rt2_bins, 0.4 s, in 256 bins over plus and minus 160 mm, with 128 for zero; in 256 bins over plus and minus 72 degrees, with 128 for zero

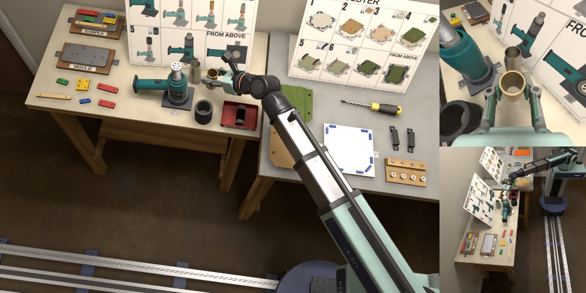R 605 -663 877, 73 -42 -54, -50 -87 0, 35. Base. Camera 566 11 1860, -2 -40 -92, -99 -12 7

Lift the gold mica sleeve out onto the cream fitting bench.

0 128 128 111 127 127 128 253 128 128 128
